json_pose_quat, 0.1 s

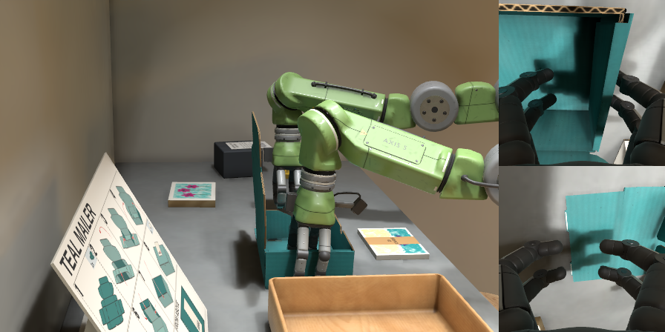R 579 -148 29, -4 15 -99, -26 95 16, 39, tips 19 -28 131, 18 27 130, -18 28 131, -18 -28 131. L 494 178 30, 9 3 -100, -27 96 0, 69, tips 18 43 145, 18 -43 145, -18 -42 145, -18 43 145. Base. Camera 353 1311 517, 20 -94 -26, -98 -21 2
{"right": {"position": [0.579, -0.148, 0.029], "rotation": [0.010, 0.134, -0.988, -0.077], "gripper": 0.039, "thumb": [0.019, -0.028, 0.131], "index": [0.018, 0.027, 0.130], "middle": [-0.018, 0.028, 0.131], "ring": [-0.018, -0.028, 0.131]}, "left": {"position": [0.494, 0.178, 0.030], "rotation": [0.049, -0.135, 0.990, 0.007], "gripper": 0.069, "thumb": [0.018, 0.043, 0.145], "index": [0.018, -0.043, 0.145], "middle": [-0.018, -0.042, 0.145], "ring": [-0.018, 0.043, 0.145]}, "base": [0.000, 0.000, 0.000]}

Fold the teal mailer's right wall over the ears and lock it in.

{"right": {"position": [0.580, -0.148, 0.029], "thumb": [0.018, -0.028, 0.131], "middle": [-0.018, 0.028, 0.130], "ring": [-0.018, -0.028, 0.130]}, "left": {"position": [0.492, 0.174, 0.024], "rotation": [0.009, -0.135, 0.991, 0.001], "thumb": [0.018, 0.043, 0.146], "index": [0.018, -0.042, 0.145], "ring": [-0.018, 0.043, 0.146]}}
